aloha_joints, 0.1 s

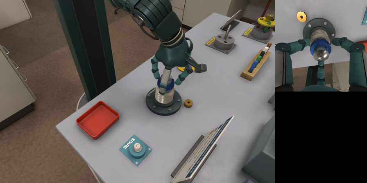R joints 11 30 67 34 -86 109, 559 -40 100, -4 -6 -100, -48 -87 8, 62, tips 0 -40 153, 34 20 152, -34 20 152. Torso joints 835. Base. Camera 831 -360 516, -53 40 -74, 62 79 -2
[0.189, 0.515, 1.174, 0.590, -1.493, 1.900, 0.42, 0.000, -0.040, 0.153, 0.034, 0.020, 0.152, -0.034, 0.020, 0.152, 0.835, 0.000, 0.000, 0.000]

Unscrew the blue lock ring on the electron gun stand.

[0.158, 0.433, 1.308, 0.424, -1.283, 2.375, 0.42, 0.000, -0.039, 0.152, 0.035, 0.020, 0.152, -0.034, 0.019, 0.152, 0.835, 0.000, 0.000, 0.000]
